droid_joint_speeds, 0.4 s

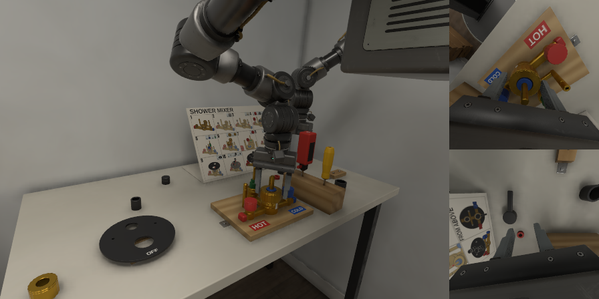R joints 85 26 -124 84 -53 -1 44, 540 -260 112, 0 0 -100, -97 -26 0, 40. L joints 69 3 -111 100 -72 -24 132, 363 35 80, 1 0 -100, 82 57 1, 68. Torso joints 917. Base. Camera -74 506 386, 79 -54 -29, -56 -83 4

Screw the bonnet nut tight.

[0.00, 0.00, 0.00, 0.00, 0.00, 0.00, 0.00, 0.63, 0.08, -0.04, -0.12, 0.01, 0.11, 0.06, 0.32, 0.51, 0.001, 0.000, 0.000, 0.000]
